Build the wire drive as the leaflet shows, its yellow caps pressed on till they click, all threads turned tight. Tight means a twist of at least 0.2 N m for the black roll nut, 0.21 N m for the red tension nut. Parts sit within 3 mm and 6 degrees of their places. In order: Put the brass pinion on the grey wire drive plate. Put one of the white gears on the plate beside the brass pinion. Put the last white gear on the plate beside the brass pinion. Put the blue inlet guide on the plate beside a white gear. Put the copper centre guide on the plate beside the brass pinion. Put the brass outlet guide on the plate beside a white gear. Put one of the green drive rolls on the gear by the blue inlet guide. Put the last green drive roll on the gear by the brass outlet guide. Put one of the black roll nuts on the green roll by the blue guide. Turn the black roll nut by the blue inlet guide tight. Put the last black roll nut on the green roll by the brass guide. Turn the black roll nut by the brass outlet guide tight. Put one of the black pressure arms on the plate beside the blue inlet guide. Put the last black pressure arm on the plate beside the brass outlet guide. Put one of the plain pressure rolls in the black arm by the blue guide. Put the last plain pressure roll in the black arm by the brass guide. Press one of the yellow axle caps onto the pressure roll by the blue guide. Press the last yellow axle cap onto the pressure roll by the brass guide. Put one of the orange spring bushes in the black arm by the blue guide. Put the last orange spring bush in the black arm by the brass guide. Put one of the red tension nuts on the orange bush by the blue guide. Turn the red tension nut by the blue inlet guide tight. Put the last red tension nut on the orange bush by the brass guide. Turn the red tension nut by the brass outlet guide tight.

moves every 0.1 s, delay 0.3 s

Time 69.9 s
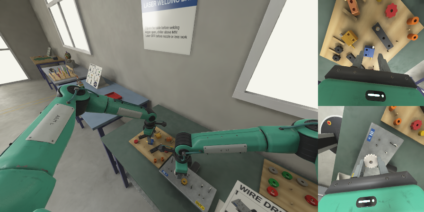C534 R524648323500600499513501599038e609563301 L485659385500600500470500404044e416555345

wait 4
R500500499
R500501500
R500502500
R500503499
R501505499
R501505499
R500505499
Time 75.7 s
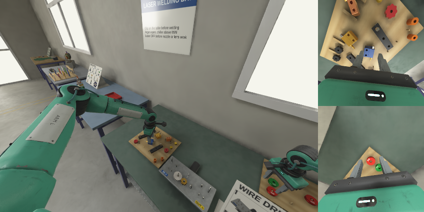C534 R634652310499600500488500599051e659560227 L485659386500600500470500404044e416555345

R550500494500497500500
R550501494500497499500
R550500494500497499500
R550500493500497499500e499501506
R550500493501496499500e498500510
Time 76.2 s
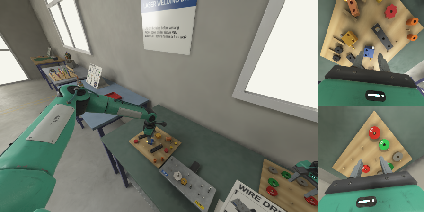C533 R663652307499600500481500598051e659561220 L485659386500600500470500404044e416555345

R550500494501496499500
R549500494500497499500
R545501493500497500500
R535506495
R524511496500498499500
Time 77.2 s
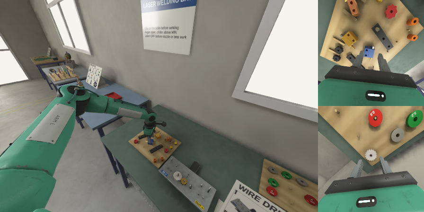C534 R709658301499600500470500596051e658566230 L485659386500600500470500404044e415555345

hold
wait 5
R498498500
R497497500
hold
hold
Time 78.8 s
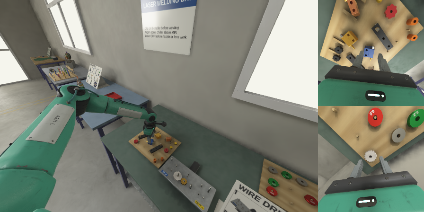C533 R708661301500600500471500596051e658567231 L485659386500600500470500404044e416555345

R499508499
R498503499
R498500499500500499500
hold
hold
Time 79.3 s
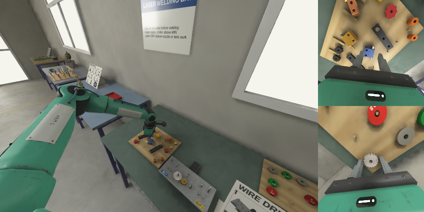C534 R708669301500600500471500596051e657571234 L485659386500600500470500404044e416555345

hold
R499498499500500500480
hold
hold
hold
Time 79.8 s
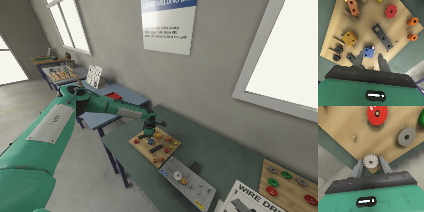C534 R708669301500600500471500596048e657571234 L485659386500600500470500404044e416555345

R497492500
R494481500500501500500
R483476502e503486492
R465479506500502500500e503483489
R453486510500504500500
R449491511500504500500
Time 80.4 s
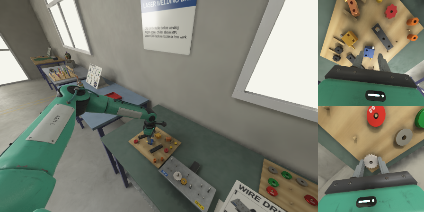C534 R707666301500600500471500596041e657569232 L485659386500600500470500404044e415555345

R449493510499504501500
R449493511500504501500
R449493511500503500500
R449493510500503500500e499494509 Le503502501
R449493511500503501500e498494512
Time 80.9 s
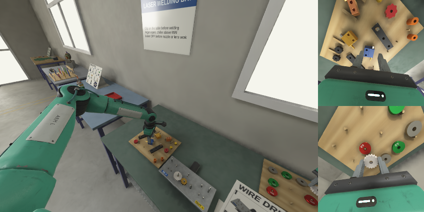C534 R684659306501600500477500597041e659563226 L485659386500600500470500404044e416556345

R448493511500504501500e498497514
R449493510500504500500e497496517
R449493510500503500500
R449493511500503500500
R448493511500504501500
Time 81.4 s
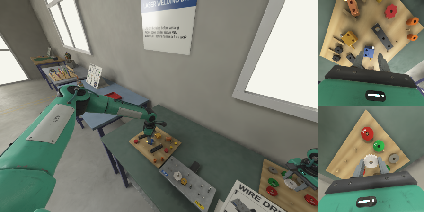C534 R656656313500600500484500599041e659560228 L485659386500600500470500404044e416556345

R449494511500504501500
R449494511500503500500e491495531
R449493510500503500500
R449492510500504500500
R449493509500504500500
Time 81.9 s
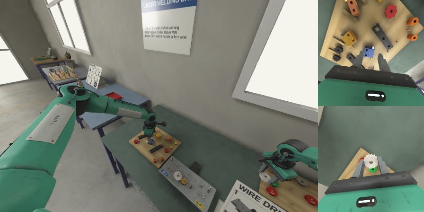C534 R629653320500600500491500600041e656559239 L485659386500600500470500404044e416555345

R448494508500503500500e485497534
R448494505500503501500e484496533
R448493503500504501500e482497533
R448493499501504500500
R449494495501503500500
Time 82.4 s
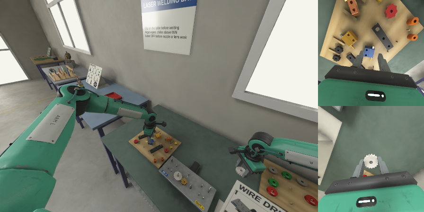C534 R600650325501600499498501600041e650556257 L485659386500600500470500404044e416555345

R449494491500503500500
R450494487500504500500
R451493484500504501500e477499527
R452494480500503501500e477496526
R453494478500503500500e476498526
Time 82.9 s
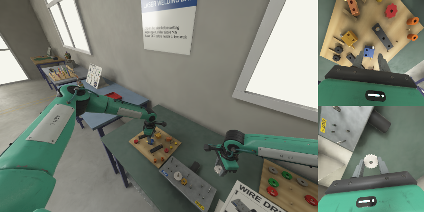C534 R572647325501600500505500600041e640555273 L485659386500600500470500404044e416555345

R455495478500504500500
R461499481
R471506486500502501500
R482510491
R493510496500501500500
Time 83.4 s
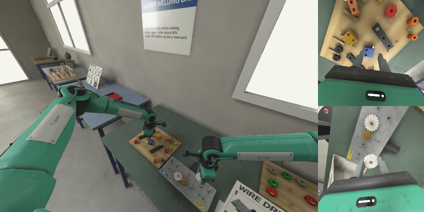C534 R546644315501600500512500599041e628555287 L485660386500600500470500404044e416556345

R499507498
R501503499
hold
hold
hold
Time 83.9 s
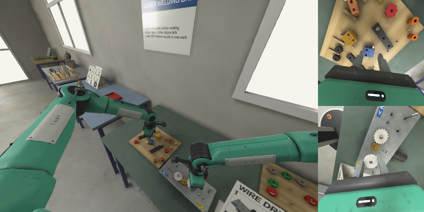C534 R537649311500600500514500599041e621559293 L485660385500600500470500404044e416556345

hold
hold
R501500498
hold
R501500499
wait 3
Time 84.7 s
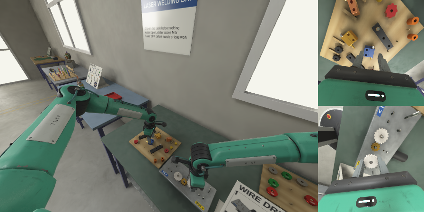C534 R538649311500600500514500599041e622559293 L485660386500600500470500404044e416556345

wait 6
R499501498
R499503498
R500504499
R500504499
R500505499
R500505499
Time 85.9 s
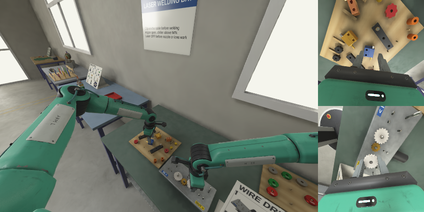C534 R537650311500600500514500599041e621560293 L485660386500600500470500404044e416556345

R500505499
R500505499
R500504499
R500504499
R500505499
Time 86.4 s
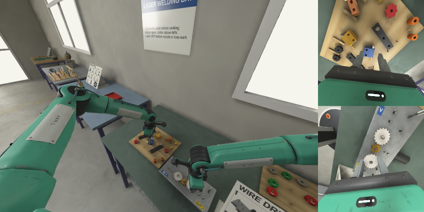C534 R537653311500600500514500599041e621562293 L485660385500600500470500404044e416556345

R500505499
R500505499
R500505498
R500505498e499502501
R500504499e497500502
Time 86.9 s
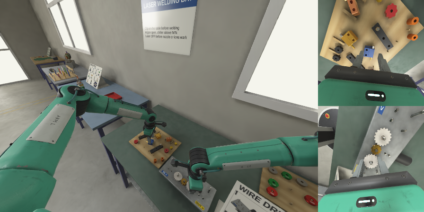C534 R537656311500600500514500599041e621564294 L485660386500600500470500404044e416556345

R500504499
R500503499
hold
R500500499
hold
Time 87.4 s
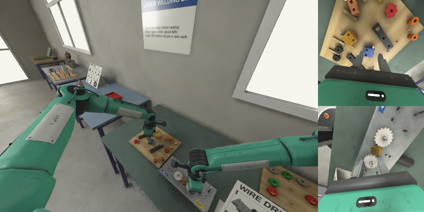C534 R537658311500600500514500599041e620564294 L485659385500600500470500404044e416555345

hold
R500500499500500500510
R500500499500500500507
hold
hold
hold
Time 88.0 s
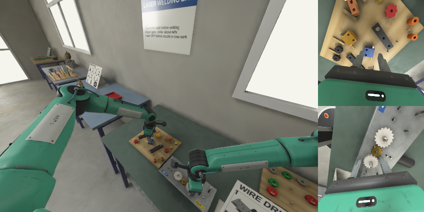C534 R537659311500600500514500599051e620564294 L485659386500600500470500404044e416555345

R500497498
R500486498
R500477499
R500483499
hold
R501499499
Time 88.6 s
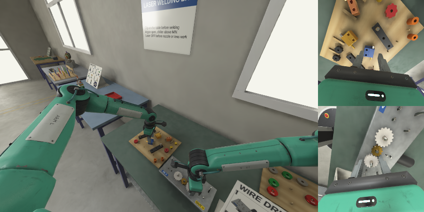C534 R537656311500600500514500599048e620563294 L485659385500600500470500404044e416555345

hold
hold
Re496488503
Re489472507
R499499499e486466508
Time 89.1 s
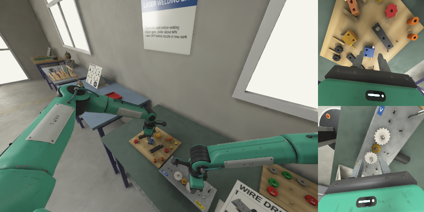C534 R537652311500600500514500599048e621561293 L485659386500600500470500404044e416555345

Re482469508
Re487476505
R500499499500500501500
hold
R501499499
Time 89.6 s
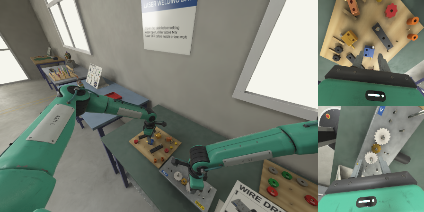C534 R537653311500600500514500599048e615548297 L485659385500600500470500404044e416555345

hold
hold
R500498499 L499504502
R502496500 L499509504500499500500
R516490508500499500500e510490491 L499512503
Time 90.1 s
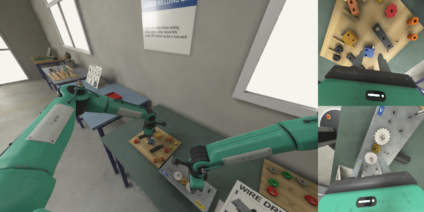C534 R537652311500600500514500599048e613545297 L485659386500600500470500404044e416555345

R531486517500497499500 L500511500
R541490522501497500500 L501508499
R545497524501498500500 L501507498
R548501523500497500500e533515475
R549502520500497500500e532518474 L500501499500500500478
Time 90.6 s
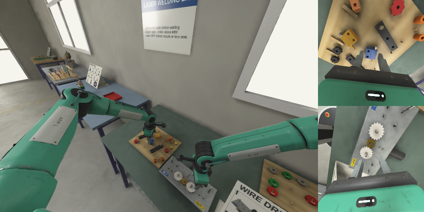C534 R544649315500600500512500599048e618541293 L485664387500600500471500404044e418559345

R550502515500498499500
R550501512500497499500e525511474
R551501508500497500500e527517470
R553501505500498500500
R553501503501498499500
